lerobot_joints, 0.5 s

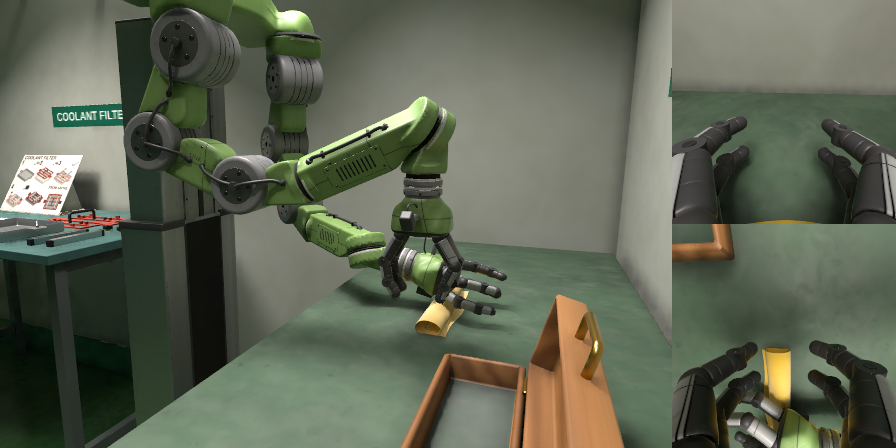R joints -4 -26 80 60 119 149 -52, 459 -172 82, 0 0 -100, -100 9 0, 55, tips 18 -36 147, 18 35 147, -18 35 147, -18 -35 147. L joints -40 -23 40 68 94 40 -20, 570 -32 45, 97 -9 -22, -10 -100 0, 80, tips 18 48 147, 18 -48 147, -18 -48 147, -18 48 147. Torso joints 731. Base. Camera 566 -895 311, -32 93 -17, 95 33 0
{"right_j1.pos": -4.0, "right_j2.pos": -26.0, "right_j3.pos": 79.9, "right_j4.pos": 59.6, "right_j5.pos": 118.9, "right_j6.pos": 149.2, "right_j7.pos": -51.7, "right_grip.pos": 44, "right_thumb_x.pos": 18.4, "right_thumb_y.pos": -35.6, "right_thumb_z.pos": 146.6, "right_index_x.pos": 18.4, "right_index_y.pos": 35.3, "right_index_z.pos": 146.5, "right_middle_x.pos": -18.4, "right_middle_y.pos": 35.2, "right_middle_z.pos": 146.6, "right_ring_x.pos": -18.4, "right_ring_y.pos": -35.2, "right_ring_z.pos": 146.9, "left_j1.pos": -40.0, "left_j2.pos": -22.8, "left_j3.pos": 39.9, "left_j4.pos": 68.0, "left_j5.pos": 94.2, "left_j6.pos": 40.5, "left_j7.pos": -19.7, "left_grip.pos": 64, "left_thumb_x.pos": 18.2, "left_thumb_y.pos": 48.0, "left_thumb_z.pos": 146.7, "left_index_x.pos": 18.4, "left_index_y.pos": -48.1, "left_index_z.pos": 147.1, "left_middle_x.pos": -18.4, "left_middle_y.pos": -47.7, "left_middle_z.pos": 146.5, "left_ring_x.pos": -18.4, "left_ring_y.pos": 48.1, "left_ring_z.pos": 146.6, "t1.pos": 731.1, "forward.pos": 0.0, "left.pos": 0.0, "turn_left.pos": 0.0}

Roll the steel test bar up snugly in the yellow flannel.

{"right_j1.pos": -3.9, "right_j2.pos": -25.8, "right_j3.pos": 79.7, "right_j4.pos": 59.4, "right_j5.pos": 119.0, "right_j6.pos": 149.1, "right_j7.pos": -51.7, "right_grip.pos": 44, "right_thumb_x.pos": 18.4, "right_thumb_y.pos": -35.8, "right_thumb_z.pos": 146.6, "right_index_x.pos": 18.4, "right_index_y.pos": 35.7, "right_index_z.pos": 146.6, "right_middle_x.pos": -18.4, "right_middle_y.pos": 35.6, "right_middle_z.pos": 146.7, "right_ring_x.pos": -18.4, "right_ring_y.pos": -35.6, "right_ring_z.pos": 146.9, "left_j1.pos": -48.1, "left_j2.pos": -34.9, "left_j3.pos": 43.7, "left_j4.pos": 78.5, "left_j5.pos": 91.2, "left_j6.pos": 50.3, "left_j7.pos": -22.0, "left_grip.pos": 64, "left_thumb_x.pos": 18.2, "left_thumb_y.pos": 48.1, "left_thumb_z.pos": 146.7, "left_index_x.pos": 18.4, "left_index_y.pos": -48.4, "left_index_z.pos": 147.1, "left_middle_x.pos": -18.4, "left_middle_y.pos": -48.5, "left_middle_z.pos": 146.5, "left_ring_x.pos": -18.4, "left_ring_y.pos": 47.5, "left_ring_z.pos": 146.2, "t1.pos": 731.3, "forward.pos": 0.0, "left.pos": 0.0, "turn_left.pos": 0.0}
